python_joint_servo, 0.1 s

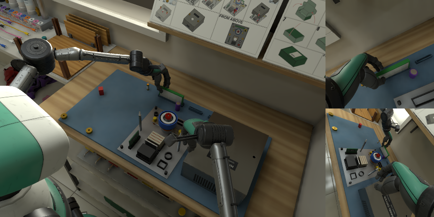R joints 114 52 -88 104 106 -63 -9, 522 -97 168, 0 0 -100, 49 87 0, 11, tips 15 34 125, 24 60 126, 6 60 125, -10 40 66, -21 39 59. L joints 117 45 -115 81 76 -48 70, 694 235 66, 8 -25 -96, -94 -34 1, 24, tips 15 -27 124, 24 -66 126, 7 -66 125, -10 -40 66, -22 -39 60. Torso joints 186. Base. Camera 174 -356 811, 44 50 -75, 78 -63 4
right.servo_j([1.994, 0.908, -1.542, 1.810, 1.844, -1.100, -0.153])
right.gripper.move(0.011)
right.move_thumb(0.015, 0.034, 0.125)
right.move_index(0.024, 0.060, 0.126)
right.move_middle(0.006, 0.060, 0.125)
right.move_ring(-0.010, 0.040, 0.066)
right.move_little(-0.021, 0.039, 0.059)
left.servo_j([2.044, 0.792, -1.999, 1.415, 1.329, -0.831, 1.217])
left.gripper.move(0.024)
left.move_thumb(0.015, -0.027, 0.124)
left.move_index(0.024, -0.066, 0.126)
left.move_middle(0.007, -0.066, 0.125)
left.move_ring(-0.010, -0.040, 0.066)
left.move_little(-0.022, -0.039, 0.060)
torso.move(0.186)
base.move(0.000, 0.000, 0.000)

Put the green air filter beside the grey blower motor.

right.move_thumb(0.015, 0.033, 0.124)
right.move_index(0.024, 0.061, 0.125)
right.move_middle(0.006, 0.059, 0.125)
right.move_little(-0.021, 0.040, 0.059)
left.servo_j([2.044, 0.794, -1.999, 1.419, 1.326, -0.831, 1.221])
left.gripper.move(0.019)
left.move_thumb(0.015, -0.031, 0.124)
left.move_index(0.024, -0.060, 0.126)
left.move_middle(0.007, -0.061, 0.125)
left.move_ring(-0.011, -0.040, 0.066)
left.move_little(-0.021, -0.039, 0.060)
base.move(0.000, 0.000, -0.001)
